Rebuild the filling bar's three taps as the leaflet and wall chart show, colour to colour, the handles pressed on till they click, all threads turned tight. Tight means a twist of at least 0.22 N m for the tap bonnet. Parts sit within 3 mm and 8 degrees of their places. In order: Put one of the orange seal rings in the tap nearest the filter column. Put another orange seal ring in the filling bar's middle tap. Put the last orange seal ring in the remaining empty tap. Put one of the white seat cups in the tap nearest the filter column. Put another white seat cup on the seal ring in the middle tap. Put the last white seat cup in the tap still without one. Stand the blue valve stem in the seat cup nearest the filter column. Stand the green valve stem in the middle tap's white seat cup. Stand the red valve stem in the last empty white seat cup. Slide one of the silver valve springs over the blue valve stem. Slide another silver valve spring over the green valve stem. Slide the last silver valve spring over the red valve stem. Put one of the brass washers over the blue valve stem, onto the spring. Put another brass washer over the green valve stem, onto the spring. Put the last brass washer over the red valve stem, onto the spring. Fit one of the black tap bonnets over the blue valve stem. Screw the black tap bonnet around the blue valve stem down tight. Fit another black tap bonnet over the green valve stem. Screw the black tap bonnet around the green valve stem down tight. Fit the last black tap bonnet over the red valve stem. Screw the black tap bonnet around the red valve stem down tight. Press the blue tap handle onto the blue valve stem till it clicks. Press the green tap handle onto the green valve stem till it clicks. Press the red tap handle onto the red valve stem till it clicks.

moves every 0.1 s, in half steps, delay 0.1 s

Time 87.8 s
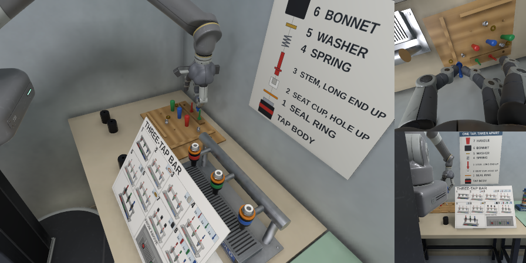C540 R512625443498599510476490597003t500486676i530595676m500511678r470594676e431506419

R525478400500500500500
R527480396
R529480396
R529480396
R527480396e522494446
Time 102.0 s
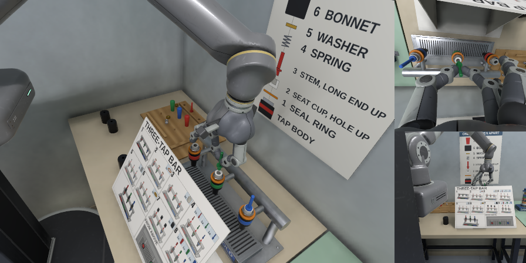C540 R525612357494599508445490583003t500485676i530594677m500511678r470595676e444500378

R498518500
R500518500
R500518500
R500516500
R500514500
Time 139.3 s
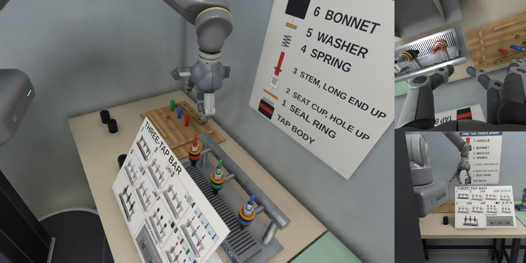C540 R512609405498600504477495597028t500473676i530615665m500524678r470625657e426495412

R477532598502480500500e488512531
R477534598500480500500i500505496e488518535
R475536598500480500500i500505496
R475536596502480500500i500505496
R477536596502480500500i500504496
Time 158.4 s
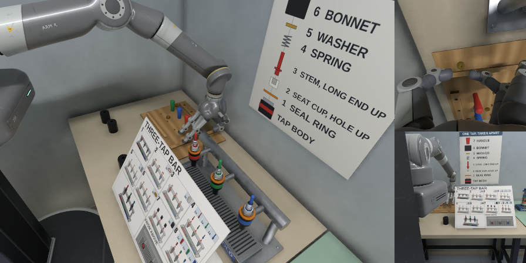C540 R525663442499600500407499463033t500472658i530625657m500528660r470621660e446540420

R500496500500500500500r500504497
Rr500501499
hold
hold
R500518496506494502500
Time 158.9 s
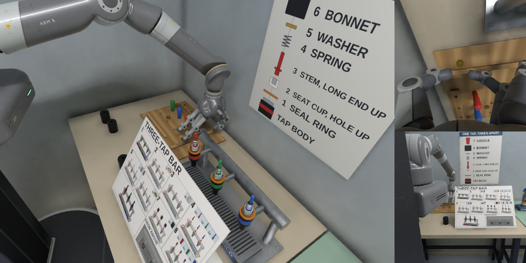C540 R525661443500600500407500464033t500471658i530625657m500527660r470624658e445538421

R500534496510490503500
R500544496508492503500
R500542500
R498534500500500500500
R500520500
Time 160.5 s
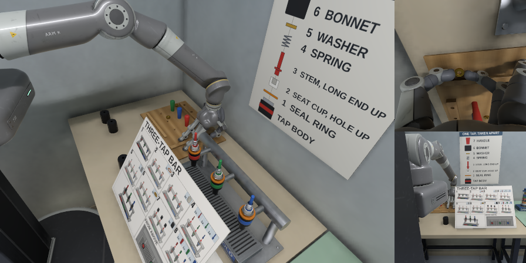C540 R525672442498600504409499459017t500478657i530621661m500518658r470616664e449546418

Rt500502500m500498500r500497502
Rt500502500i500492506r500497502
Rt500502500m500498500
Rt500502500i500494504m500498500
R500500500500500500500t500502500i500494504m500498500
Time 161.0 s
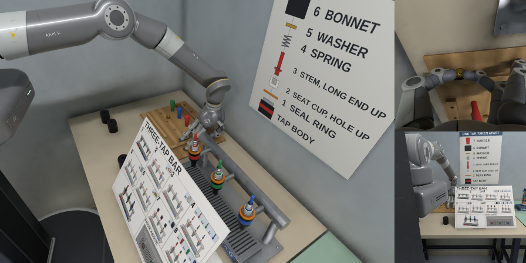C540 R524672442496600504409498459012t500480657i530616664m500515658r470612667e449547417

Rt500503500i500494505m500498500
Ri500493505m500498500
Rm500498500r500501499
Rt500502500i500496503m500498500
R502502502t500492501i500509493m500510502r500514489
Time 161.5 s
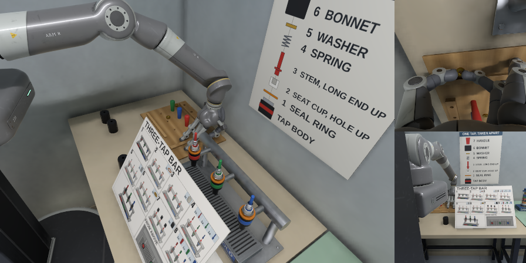C540 R524672442495600503409497459007t500483657i530612667m500513658r470609670e449547417

R500498502502498494500t500490501i500510492m500513502r500516487
R498494500i500511490m500511502
R496488500502500494500m500506501r500506495
R498488500i500505495m500502500r500505495
R498494500500498498500i500503497r500505496
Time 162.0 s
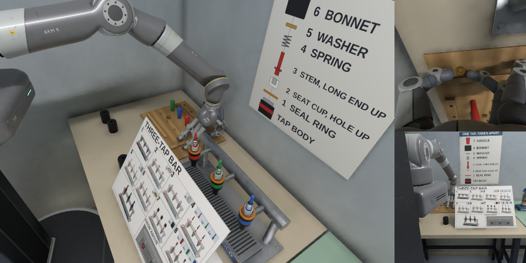C540 R524671442498600504409500458027t500474658i530620661m500524660r470620661e448543419

Ri500503497r500505496
Rr500503497
Ri500503497r500503497
Ri500503497
Ri500503497
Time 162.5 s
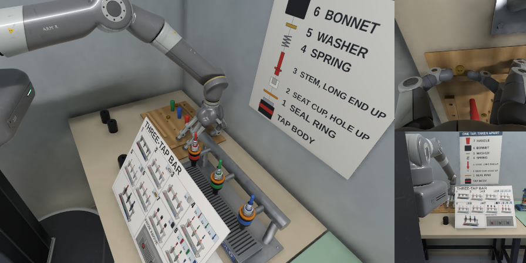C540 R524670442499600504409501458029t500473658i530618663m500525660r470623658e447542419

hold
Ri500505496
Ri500506495
hold
R500502498500502500500t500497500i500505496m500503500
R500504498496502500500i500505496
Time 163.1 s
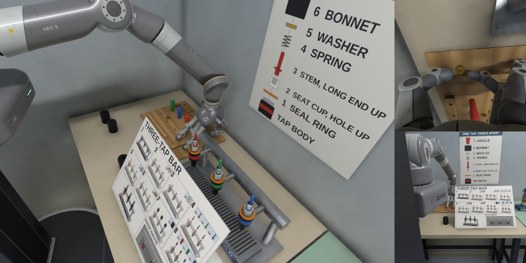C540 R524670442499600504409501458029t500473658i530618663m500525660r470625657e447542419

R500508498492502501500i500505496m500503500
R500508500494502500500i500503497
R500510500
R500508498
R500506498
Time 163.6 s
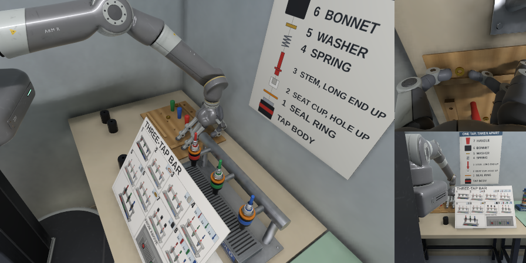C540 R524672442499600500409499459034t500470658i530624658m500528660r470625657e447545420

hold
R500502500
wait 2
Rt500507500m500493500
Rt500512500m500488500
R500502500t500508500m500492500
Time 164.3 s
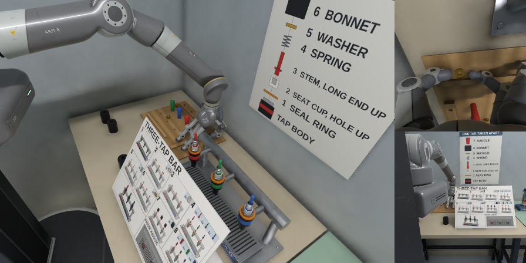C540 R524673441499600500409499459033t500471658i530624657m500527660r470625657e447546420

Rt500501500i500498502m500499499r500498502
Rt500501499i500493506m500498498r500493506
R500502500i500493506
Ri500492506m500497499r500492506
Rt500502500i500492506m500497500r500492506
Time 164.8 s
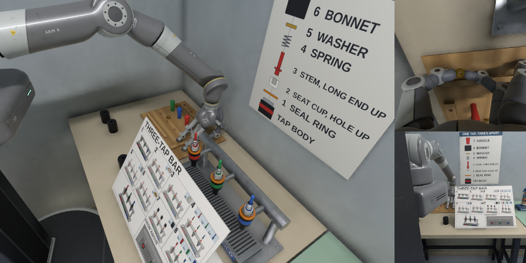C540 R524673442499600500409499459016t500479657i530620661m500518658r470620661e447546420

Ri500492506r500492506
Ri500492506r500492506
Rt500503499i500492505m500496499r500492505
Ri500492505r500492505
Ri500492505r500492505
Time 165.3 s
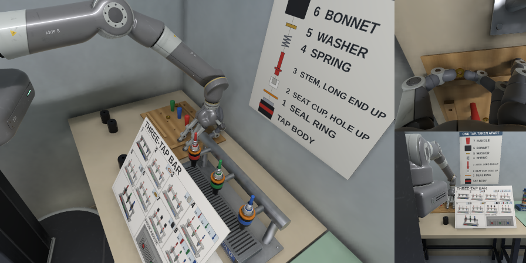C540 R523672441498600499409498459015t500480657i530615665m500517659r470614665e447547420

Rt500503499i500492505r500492505
Ri500492505r500492505
Ri500492505m500495498r500492505
hold
hold
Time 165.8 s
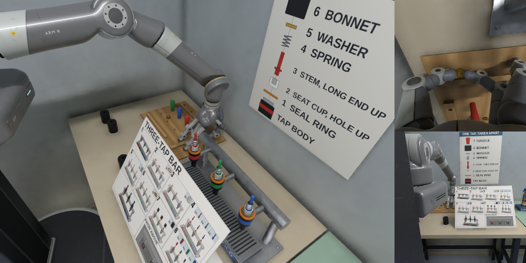C540 R523672441497600499409497459014t500480658i530612667m500517660r470611667e447547420

Ri500492505r500492505
hold
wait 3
R504502502
R504498502
R502494502i500492505r500492505
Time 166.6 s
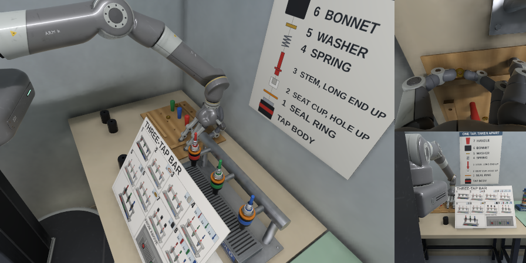C540 R523672441497600499409497459014t500480658i530609668m500517660r470609669e447547420

R500490502i500492505r500492505
R502484502
R502484502
hold
hold
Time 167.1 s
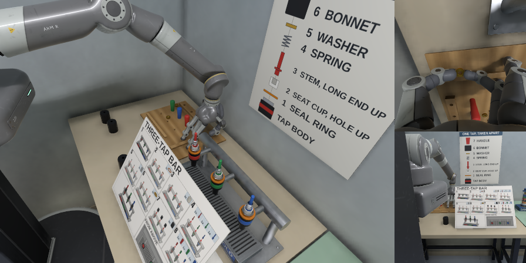C540 R524668442499600500409499459014t500480658i530601674m500517660r470601674e446543421

hold
R500490500
R500478500
R502462498500498500500
R500446496500494500500
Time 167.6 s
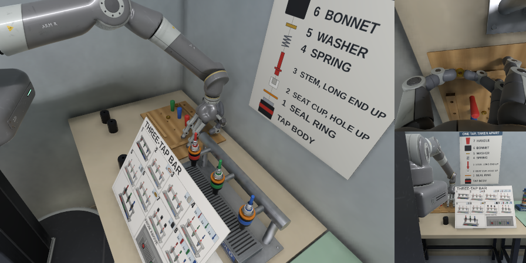C540 R524665442499600500409499459014t500480658i530601674m500517660r470600674e446541421

R502424494500488500500
R501404488500484500500
R503396480500482502500e488428477
R504398472498480502500e490432471
R507402461498478502500
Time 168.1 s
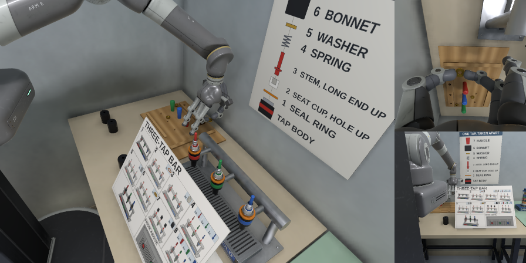C540 R524641438500600500415500447014t500480658i530601674m500517660r470600674e442524418

R509404451500476502500
R510410439500474502500
R511418431500474502500
R513430423500472500500
R514438413500472500500
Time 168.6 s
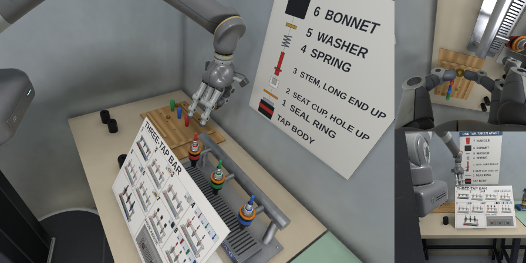C540 R527616422499600500431500428014t500480658i530601674m500517660r470600674e439507408

R516448407500472502500
R517458403500470502500
R517470399498470502500e510486443
R517476397498472500500
R519482394500472500500
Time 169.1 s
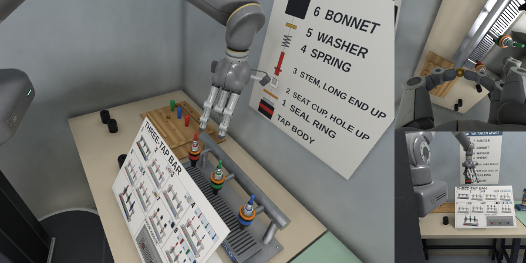C540 R531604395499600499454499411014t500480658i530601674m500517660r470600674e440499393

R519488394500472500500
R519496394500474500500
R517504395500476500500
R517508395500476500500e521520458
R517510395500476500500
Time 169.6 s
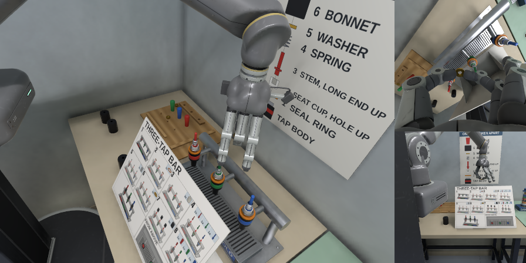C540 R537603365499600500479499402014t500480658i530601674m500517660r470600674e444500378

R519516394500478500500
R517520397500480500500
R515524403498484498500
R514526413498486498500
R512522437500490500500
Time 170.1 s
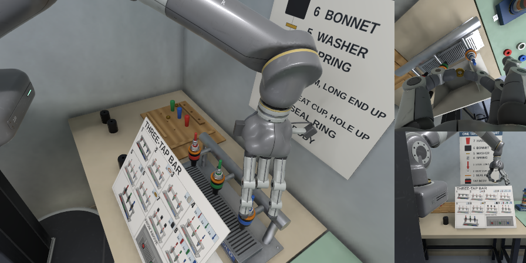C540 R541608337499600499499499400014t500480658i530601674m500517660r470600674e450509365

R507518459500496500500
R503510482
hold
hold
R500500500
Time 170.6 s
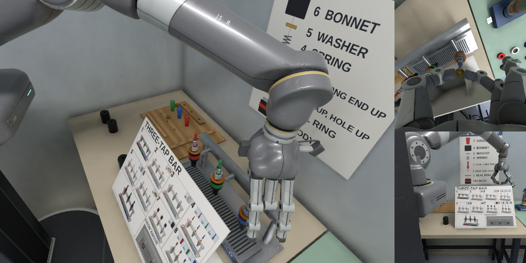C540 R542611330499600499502499400014t500480658i530601674m500517660r470600674e453514359

hold
hold
R500512500500498496500
R500522500
R500526500500500498500
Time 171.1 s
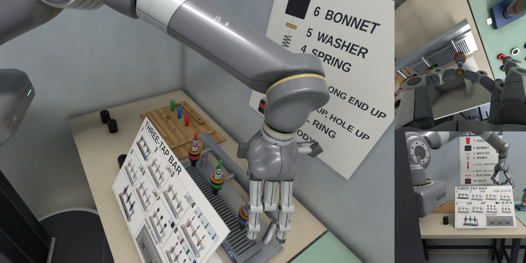C540 R543613330500600499503499400014t500480658i530601674m500517660r470600674e453514359

R500528500
R500528500
R500524500
R500518500
R500512500
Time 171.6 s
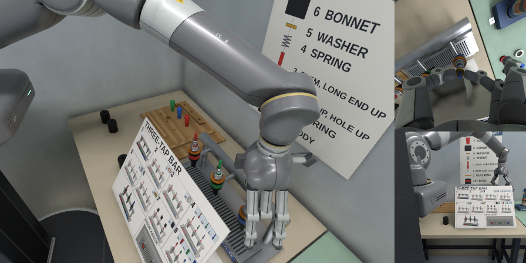C540 R543620329501600499502499400014t500480658i530601674m500517660r470600674e454517359

R500506500
hold
hold
hold
Rt500502500m500497499
Rt500500499m500499500
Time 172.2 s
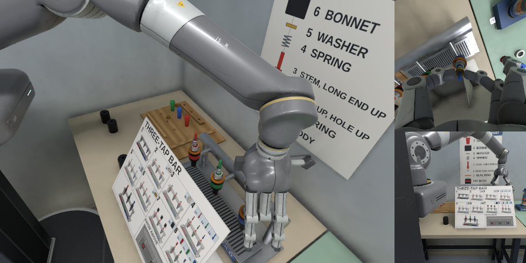C540 R543622329501600499502499400014t500480658i530601674m500517660r470600674e455517359

Rt500498500m500502500
Rt500497500m500503500
Rt500495500i500502499m500505500r500502499
Rt500493500i500512492m500508500r500513492
Ri500516490r500516490
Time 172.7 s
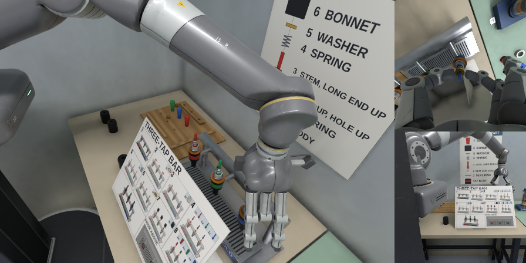C540 R543622329501600499502499400021t500476658i530602673m500521660r470601673e455517359

Ri500516489r500515489
Ri500513490r500512490
Ri500508493r500509493
Ri500505495r500507495
Ri500503498
